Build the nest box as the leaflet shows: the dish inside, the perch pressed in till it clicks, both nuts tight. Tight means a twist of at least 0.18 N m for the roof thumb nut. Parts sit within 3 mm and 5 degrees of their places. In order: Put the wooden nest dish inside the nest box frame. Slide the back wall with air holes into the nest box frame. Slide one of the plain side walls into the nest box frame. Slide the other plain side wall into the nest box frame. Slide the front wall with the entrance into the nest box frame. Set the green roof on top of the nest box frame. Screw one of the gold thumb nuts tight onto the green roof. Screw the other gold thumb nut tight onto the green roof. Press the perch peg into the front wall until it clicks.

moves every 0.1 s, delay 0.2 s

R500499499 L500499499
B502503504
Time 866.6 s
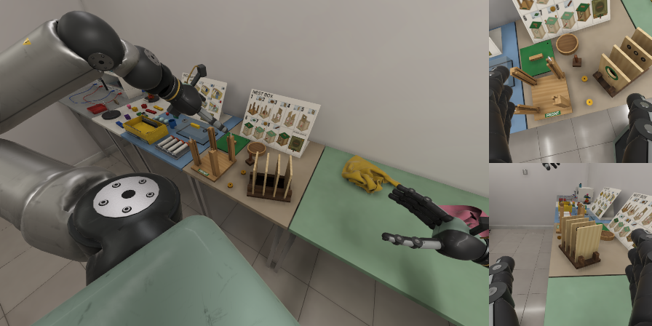C544 R604597304422507562561488579126t500425645i523574647m500574647r477574647e624592191 L476565373541574554563520425126t500576645i523426647m500426647r477426647e386535300 E547544

B509511516
B517522531
L498502504 B524533545
B529540555
B533546563
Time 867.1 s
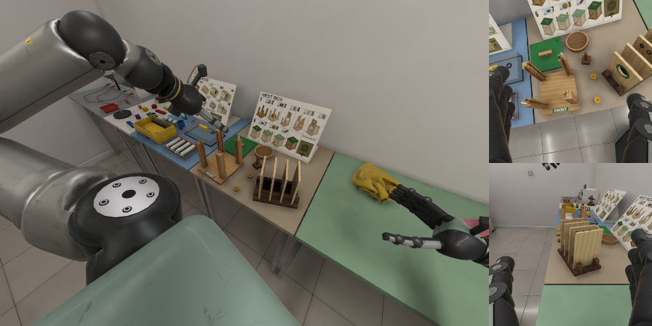C544 R604597305422507562561488578126t500425645i523574647m500574647r477574647e623592189 L477564374540573555563521425126t500576645i523426647m500426647r477426647e387535303 E547544

B535549567
B535550568
B533546564
R498499498 B528540556
B523533546
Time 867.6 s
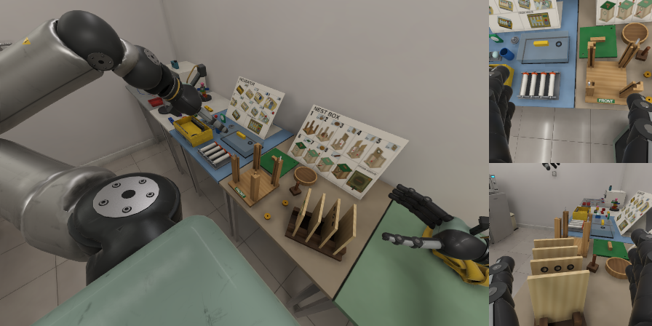C544 R604597304422507562561488579126t500425645i523574647m500574647r477574647e623591184 L476565373541574554563520425126t500576645i523426647m500426647r477426647e387535299 E547544

B517523533
B509512518
hold
hold
hold
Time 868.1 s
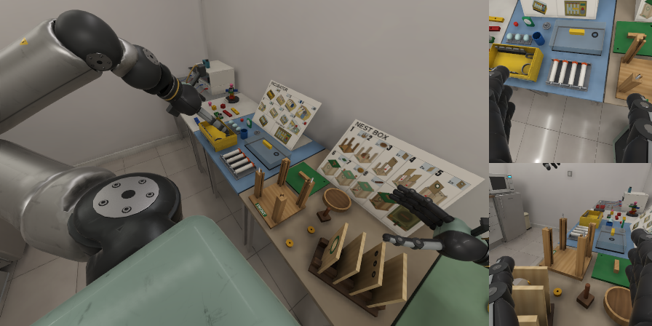C544 R604597303422507562561488579126t500425645i523574647m500574647r477574647e624591188 L477565372541574554563520425126t500576645i523426647m500426647r477426647e386535298 E547544

hold
hold
hold
hold
hold
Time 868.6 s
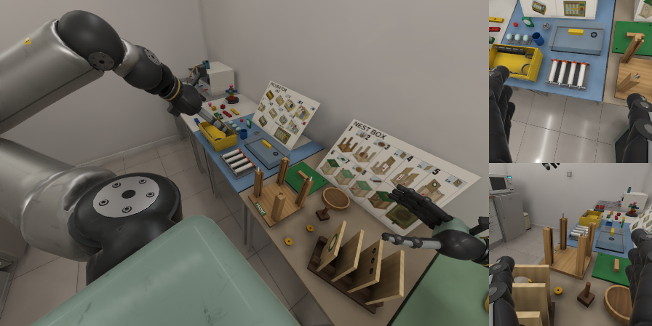C544 R604597304422507562561488579126t500425645i523574647m500574647r477574647e624592191 L477565373541574554563520425126t500576645i523426647m500426647r477426647e386535300 E547544

hold
hold
E491501
E467505
E436509
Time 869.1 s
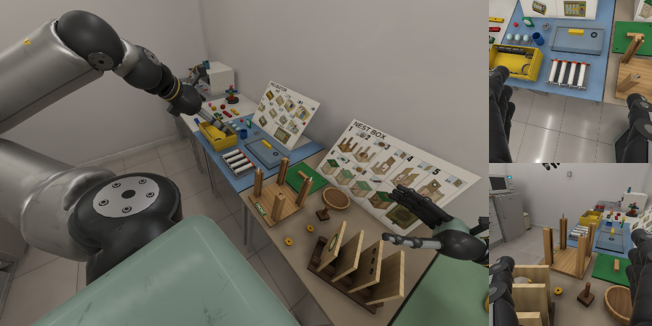C544 R604597304422507562561488579126t500425645i523574647m500574647r477574647e624592191 L476565373541574554563520425126t500576645i523426647m500426647r477426647e385535300 E547544

E412513
E407514
E424511
hold
hold
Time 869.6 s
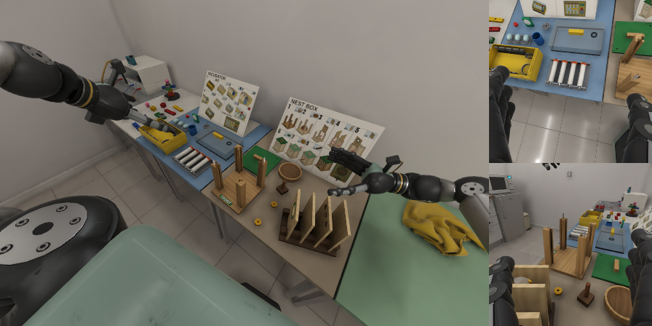C547 R570596336404507529528488595126t500425645i523574647m500574647r477574647e629590238 L425564354518574565586520453126t500576645i523426647m500426647r477426647e368534253 E526547

hold
hold
hold
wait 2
R508497496500502498500t500502500i500498500m500498500r500498500
R517495493500504496500t500506500i500494500m500494500r500494500
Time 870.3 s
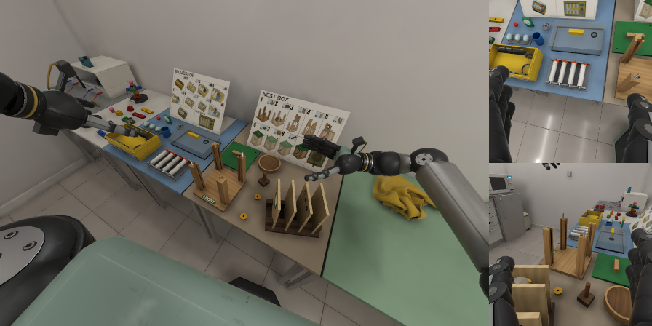C548 R557596343402507518517488598126t500425645i523574647m500574647r477574647e627590252 L412563345511574567591520463126t500576645i523426647m500426647r477426647e366533238 E520548

R529492489500507494500t500509500i500491500m500491500r500491500
R539489485499510492500t500510500i500490500m500490500r500490500
R545487483499512490500t500510499i500490499m500490499r500490499
R546487482499513489500t500508499i500490499m500490499r500490499
R546487483499513489500t500506500i500489500m500489500r500489500
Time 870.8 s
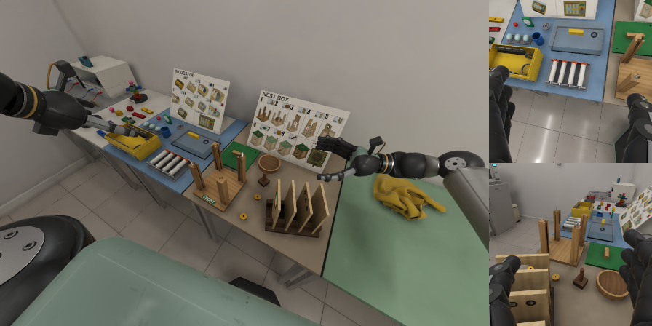C548 R569593339405516528526487596113t500433646i523564647m500564647r477564647e634588242 L412564345511574567591520463126t500576645i523426647m500426647r477426647e366533238 E520548

R547486484499512489500t500506500i500489500m500489500r500489500
R547487484499512489500t500507500i500489500m500489500r500489500
R547487483499513489500t500508500i500489500m500489500r500489500
R546487483499512489500t500509500i500489500m500489500r500489500
R547487483499512489500t500509500i500488500m500488500r500488500
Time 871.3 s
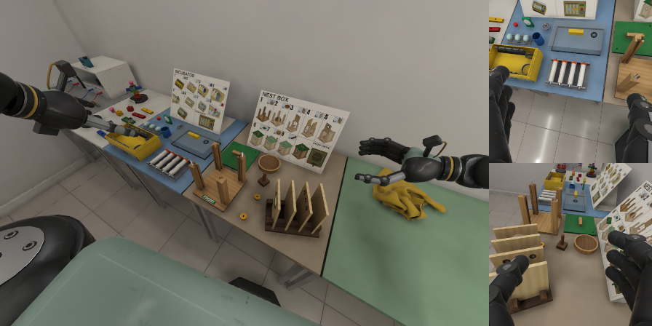C548 R596586331421536549546482587086t500443645i523547646m500547646r477547646e643577221 L412563345511574567591520463126t500576645i523426647m500426647r477426647e366533238 E520548

R546488483499513489500t500510500i500488500m500488500r500488500e505471467
R545487483499513489500t500510499i500488500m500488500r500488500e503469468
R543487485499511489500t500510500i500488500m500488500r500488500e500471474
R540489486499511490500t500510500i500488500m500488500r500488500e499476478
R531491489499509493500t500511500i500490500m500490500r500490500e497483483
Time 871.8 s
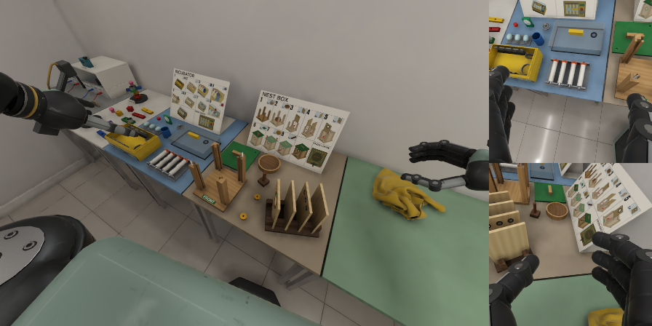C548 R622580322444551565561472574057t500456645i523530647m500530647r477530647e646562203 L412563345511574567591520463126t500576645i523426647m500426647r477426647e366533238 E520548

R519495492500505496500t500511500i500495500m500495500r500495500e500487489
R510497496500503497500t500512500i500496500m500496500r500496500e499492494
Rt500512500i500498500m500498500r500498500e499497498
R499499499500500500500t500504500i500499500m500499500r500499500
Rt500506498i500496499m500496499r500496499
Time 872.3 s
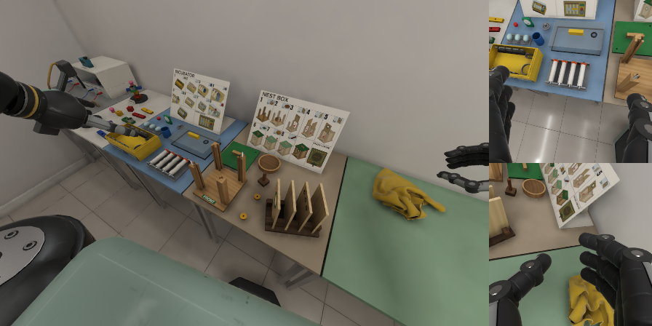C548 R637576317460558571567465566030t500470645i523518647m500518647r477518647e646553195 L412563345511574567591520463126t500576645i523426647m500426647r477426647e366533239 E520548

Rt500502500i500499500m500499500r500499500
Rt500505500 L500499499
Ri500501500m500501500r500501500 L501499501
Rt500505498i500498499m500498499r500498499 L502499504501501499500
Rt500502500i500501500m500501500r500501500 L503499507
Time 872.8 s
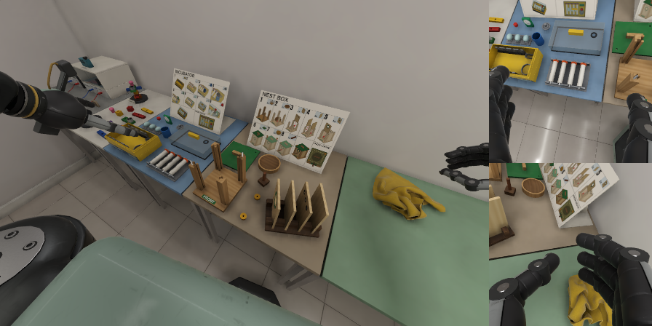C548 R637576317460558571567465566019t500479645i523515646m500515646r477515646e646552195 L412563345511574567591520463126t500576645i523426647m500426647r477426647e366533239 E520548

L505498508502501499500
L506497510503501499500
L507497513503501498500
L510497515503502498500
L512496517503502498500e497505522
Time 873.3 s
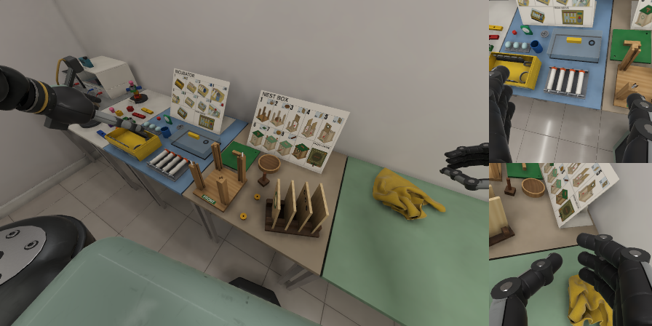C548 R637576317460558571567465566017t500482645i523516646m500516646r477516646e646552195 L415562350513571569591520462126t500576645i523426647m500426647r477426647e365533242 E520548

L513496520504502497500e498507525
L515496522504501497500
R499499499 L517496522504501496500
L520496523505502495500
L522496525505502495500
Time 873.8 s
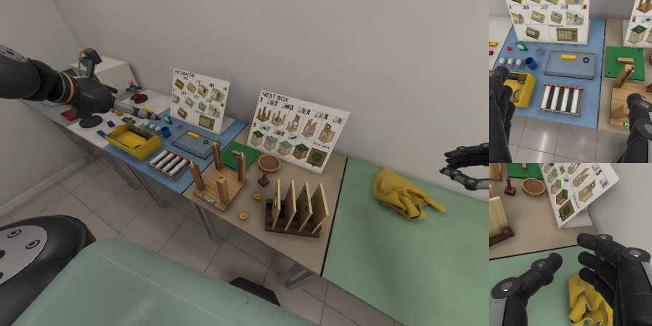C548 R637576317460558571567465566017t500482645i523516646m500516646r477516646e646552195 L423561361519566573590517461126t500576645i523426647m500426647r477426647e364536254 E520548

L524496526505502495500e503510534
L526496527505501494500
L528497528505501494500
L531497528505501493500
L533498527504501492500
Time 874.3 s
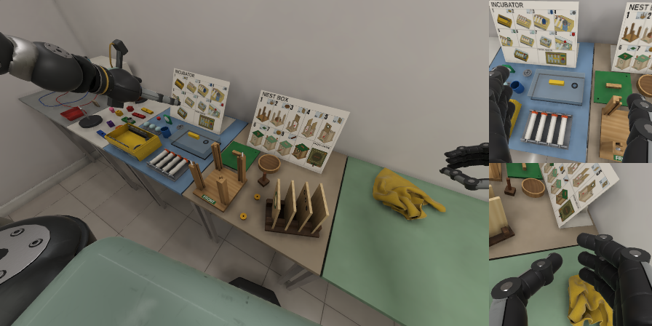C548 R637576317460558571567465566017t500482645i523516646m500516646r477516646e646552195 L437559376528557577591511459126t500576645i523426647m500426647r477426647e365540271 E520548

L534499527504500492500
L537500526504500492500
L540501526504500491500
L541503525503499490500
L543505523502498490500
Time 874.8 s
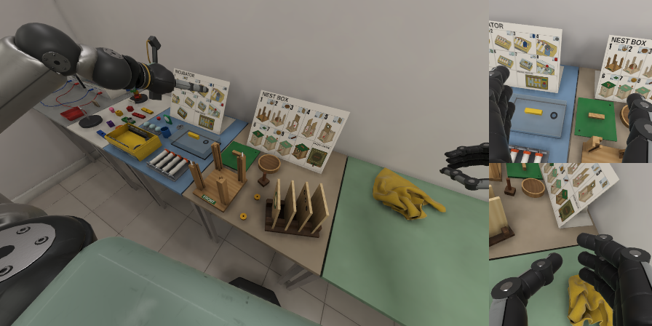C548 R637576317460558571567465566017t500482645i523516646m500516646r477516646e646552195 L457559392536547581591501459126t500576645i523426647m500426647r477426647e371547292 E520548

L546506521501498490500
L549507519501498489500
L549508517500497489500
L550511514499497490500
L553513511499496490500
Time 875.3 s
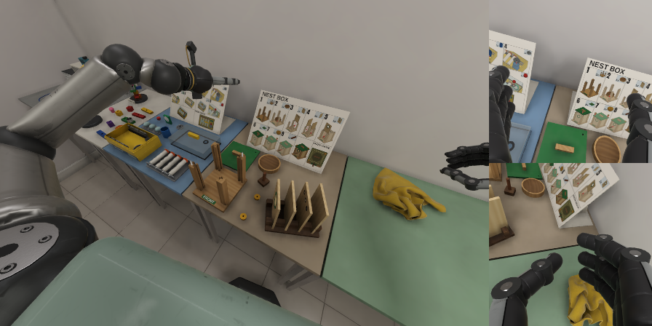C548 R637576317460558571567465566017t500482645i523516646m500516646r477516646e645552194 L483562405541538583591484462126t500576645i523426647m500426647r477426647e386558312 E520548

L553514507498496490500
L554515503497496490500
L555517499496495490500e548524520
L556518495495494490500e551525517
L555519491494494491500e552523513
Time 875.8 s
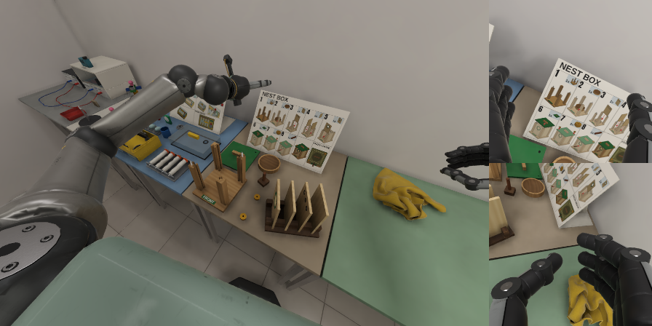C548 R637576317460558571567465566017t500482645i523516646m500516646r477516646e645552194 L513570409542534584589465470126t500576645i523426647m500426647r477426647e407569327 E520548

L554520487494495492500e552522508
L554521482493495493500e553521504
L554520476493494493500e555520500
L553519471492493494500e555517498
L550518469492493495500e555514494
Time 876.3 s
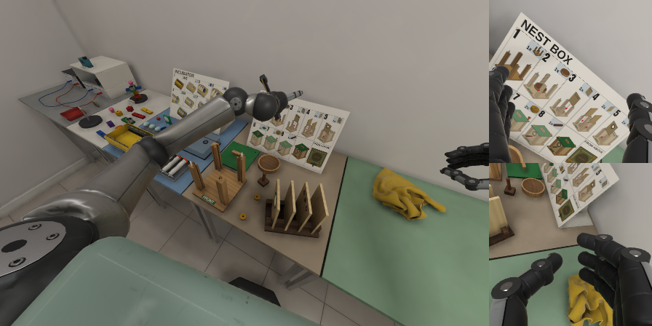C548 R636576317460558571567465566017t500482645i523516646m500516646r477516646e645552194 L544582402538539584585449485126t500576645i523426647m500426647r477426647e436582333 E520548

L543511474492492497500
L528503487491489500500
L508493506490487503500
L493490517488486506500
L486486519487487508500e545479493
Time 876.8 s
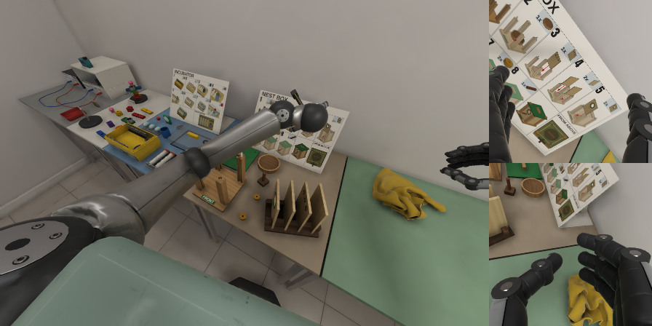C548 R636576317460558571567465566017t500482645i523516646m500516646r477516646e645552194 L565588391525551582583445509126t500576645i523426647m500426647r477426647e466589329 E520548

L487477514489490508500e543467496
L491466507492494506500e538459498
L494460503495497505500e532455498
L494466501495500504500e524456498
L492486502490502502500e516466498
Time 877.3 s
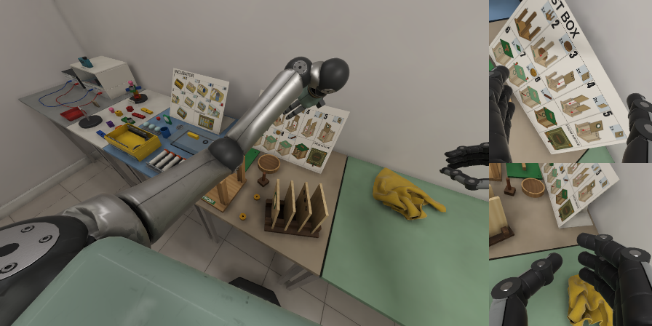C548 R636576317460558571567465566017t500482645i523516646m500516646r477516646e645552194 L560576399503568573585460534126t500576645i523426647m500426647r477426647e490577325 E520548

L490512502484504501500e508480499
L489532501481506500500e501492501
L490539498480507498500
L491539494480506497500
L490535492481505497500
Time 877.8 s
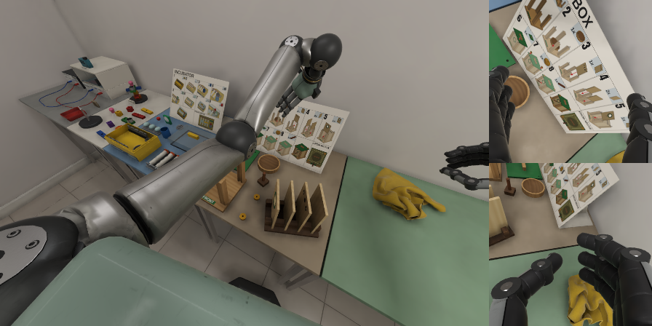C548 R636576317460558571567465566017t500482645i523516646m500516646r477516646e645552194 L556580400505585553589472536126t500576645i523426647m500426647r477426647e498564324 E520548

L487525492484503499500
L483513495487500501500e490482509
L480505497489497502500e489478510
L479499497491496502500e490479509
L481496496493497502500e490480507
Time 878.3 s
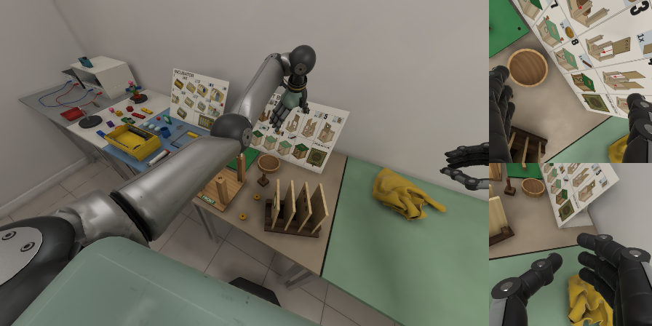C548 R636576317460558571567465566017t500482645i523516646m500516646r477516646e645551194 L550594397509597524590482539126t500576645i523426647m500426647r477426647e495560326 E520548

L483495495493497502500e491481507
L484495493494497502500e491483505
L486495492494498502500
L488494492495499502500
L490493492495499502500
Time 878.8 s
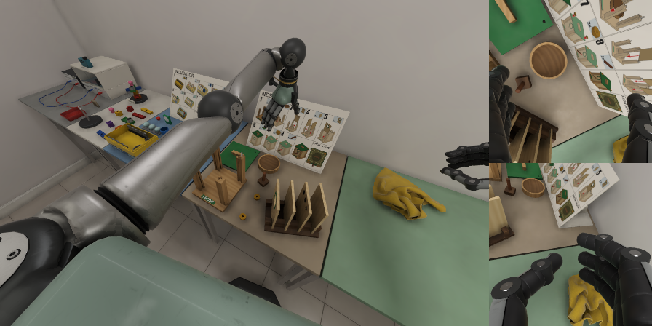C548 R636576317460558571567465566017t500482645i523516646m500516646r477516646e645551194 L542593395504599511588492546126t500576645i523426647m500426647r477426647e490548330 E520548

L491494492496500501500
L492495492497500501500
L493496493497500501500
L494496493497500501500
L495496494498500500500
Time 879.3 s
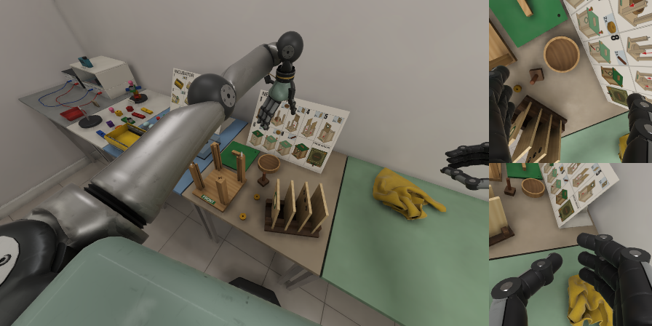C548 R636576317460558571567465566017t500482645i523516646m500516646r477516646e645552194 L538590391501600503588498547126t500576645i523426647m500426647r477426647e486541332 E520548

L496497495499500500500
L496498496499500500500
L497498497
hold
hold
